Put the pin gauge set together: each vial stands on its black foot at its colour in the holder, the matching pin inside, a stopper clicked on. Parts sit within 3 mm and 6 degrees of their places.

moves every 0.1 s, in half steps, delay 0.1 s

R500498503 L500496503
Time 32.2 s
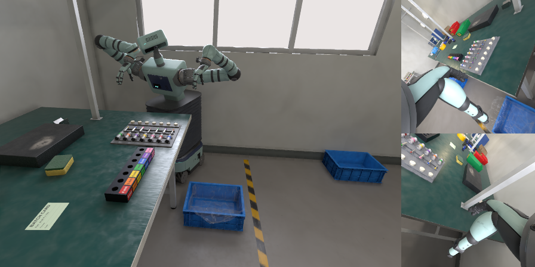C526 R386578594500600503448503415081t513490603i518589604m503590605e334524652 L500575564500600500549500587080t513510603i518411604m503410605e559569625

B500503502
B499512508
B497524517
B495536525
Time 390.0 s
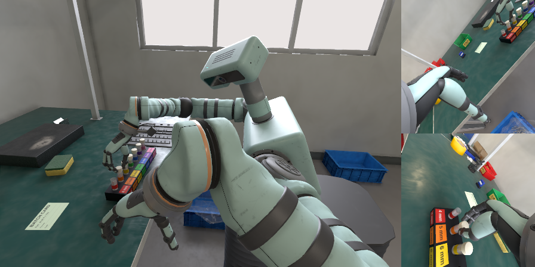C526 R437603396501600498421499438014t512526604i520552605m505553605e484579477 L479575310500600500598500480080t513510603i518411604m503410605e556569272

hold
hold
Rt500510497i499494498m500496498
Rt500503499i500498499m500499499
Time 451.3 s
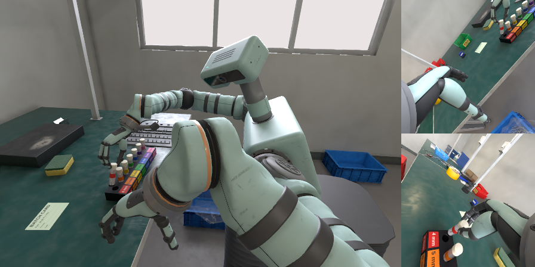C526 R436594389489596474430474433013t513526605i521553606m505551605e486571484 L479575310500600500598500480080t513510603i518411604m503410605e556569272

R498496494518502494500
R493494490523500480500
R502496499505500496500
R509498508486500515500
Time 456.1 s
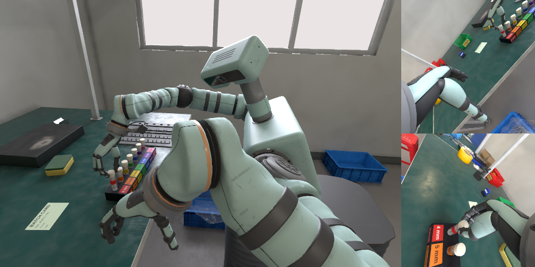C526 R434601387507600496429502430013t513526605i521553606m505551605e484564469 L479575310500600500598500480080t513510603i518411604m503410605e556569272

R504514502499502498500
R504508502499502496500
R503504500501500494500
R503502500
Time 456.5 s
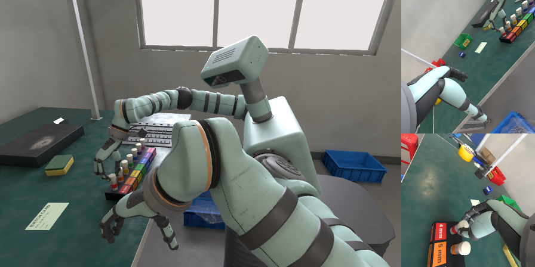C526 R434603387509599496428504431013t513526605i521553606m505551605e484566469 L479575310500600500598500480080t513510603i518411604m503410605e556569272

R504502502501500502500
R504500502499500506500t499514495i499494498
R504500502498500507500
hold
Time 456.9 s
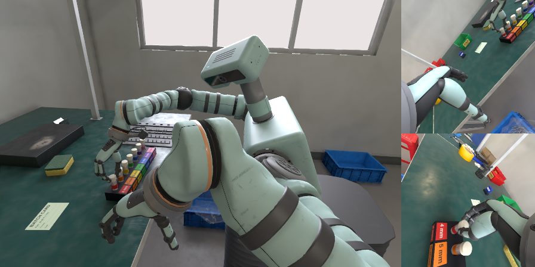C526 R435604387507600496428502430013t513526605i521553605m505551605e484566469 L479575310500600500598500480080t513510603i518411604m503410605e556569272

hold
hold
Rt500507498i499498499m500496498
Rt501500500i500500501m500499500
Rt500499500i500501500m500501500
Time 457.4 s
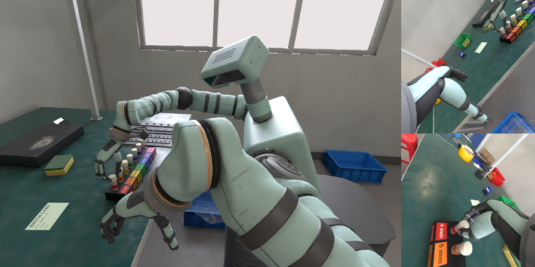C526 R435604387506600495428501431014t513526604i521553605m505551605e484566470 L479575310500600500598500480080t513510603i518411604m503410605e556569272

Rt500499500i500502500m500502500
Rt500499500i500502500m500503500
Rt500498500i500503500m500503500
Rt500492500i500508500m500509500
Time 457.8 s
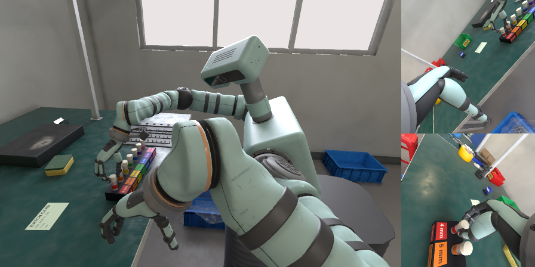C526 R435604387507600495428501431018t513524605i521555605m505553605e484566470 L479575310500600500598500480080t513510603i518411604m503410605e556569272

Rt500487500i500513500m500514500
Rt500486500i500513500m500515500
Rm501510500
Ri499504500
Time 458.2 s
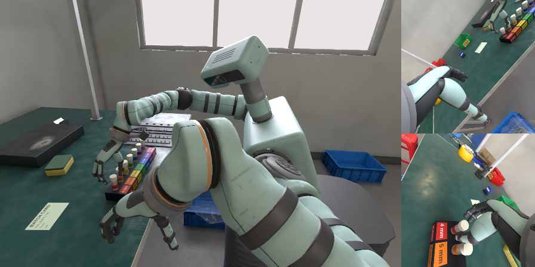C526 R435604387506600495428501431041t513513605i521566606m505566605e484566470 L479575310500600500598500480080t513510603i518411604m503410605e556569272

hold
hold
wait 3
R504488502
R504472502501500502500
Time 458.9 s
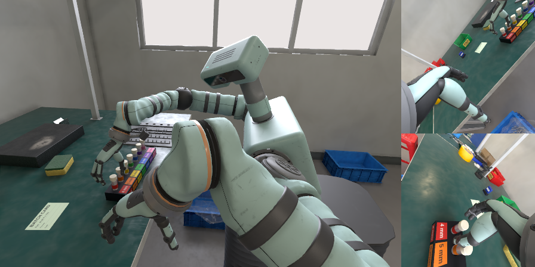C526 R435604387507600495428501431050t513508605i520570606m506570605e484566470 L479575310500600500598500480080t513510603i518411604m503410605e556569272

R513446500
R529414499
R540408497
R543428498
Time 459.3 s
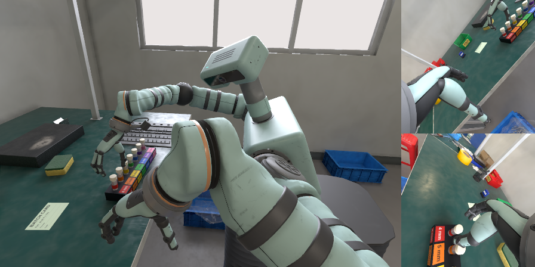C526 R437593386506600496428501431050t513508605i520570606m506570605e485560470 L479575310500600500598500480080t513510603i518411604m503410605e556569272

R533454498
R520474500
R511488502
R506492501
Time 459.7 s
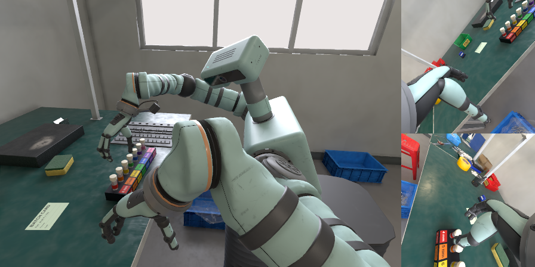C526 R444582386506600496428501431050t513508605i520570606m506570605e487553471 L479575310500600500598500480080t513510603i518411604m503410605e556569272

hold
hold
R504498502
hold
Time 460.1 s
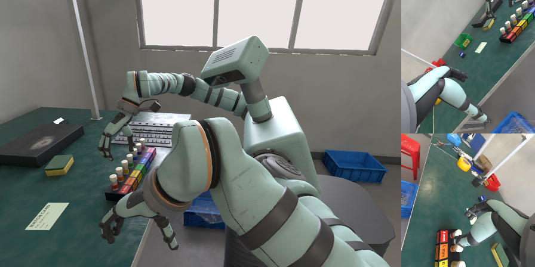C526 R445582385506600496428501431050t513508605i520570606m506570605e487552471 L479575310500600500598500480080t513510603i518411604m503410605e556569272

hold
hold
hold
hold
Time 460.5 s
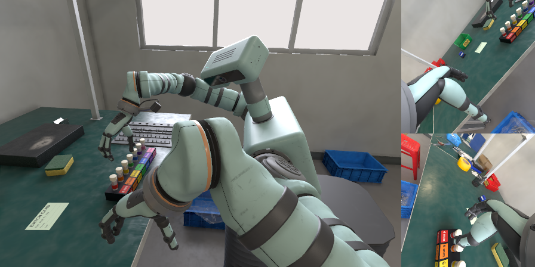C526 R445582386506600496428501431050t513508605i520570606m506570605e487552471 L479575310500600500598500480080t513510603i518411604m503410605e556569272

hold
hold
hold
hold
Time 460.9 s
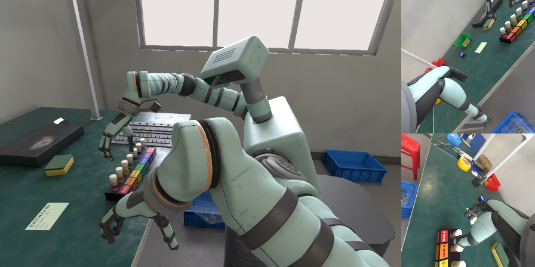C526 R445582386506600496428501431050t513508605i520570606m506570605e487552471 L479575310500600500598500480080t513510603i518411604m503410605e556569272

done
